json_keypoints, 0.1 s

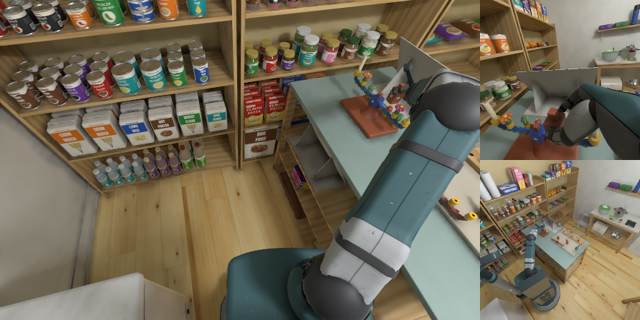R 710 -431 237, 74 11 -67, 16 -99 2, 19, tips 16 22 124, 15 67 125, 6 45 63. Base. Head 0 54. Camera 13 173 768, 58 0 -81, 0 -100 0
{"arm": {"points": [621.5, -444.6, 317.3, 706.9, -412.1, 237.1, 713.3, -450.3, 237.8], "thumb": [15.7, 22.1, 124.4], "index": [15.4, 66.7, 125.3], "middle": [6.4, 45.1, 63.3]}, "base": [0.0, 0.0, 0.000], "head": [-0.002, 0.951]}

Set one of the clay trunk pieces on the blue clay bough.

{"arm": {"points": [672.0, -454.8, 321.3, 757.8, -427.6, 241.0, 762.4, -450.4, 241.6], "thumb": [16.7, 30.1, 123.1], "index": [16.1, 58.7, 123.3], "middle": [6.3, 45.1, 63.2]}, "base": [-0.1, 0.0, 0.000]}
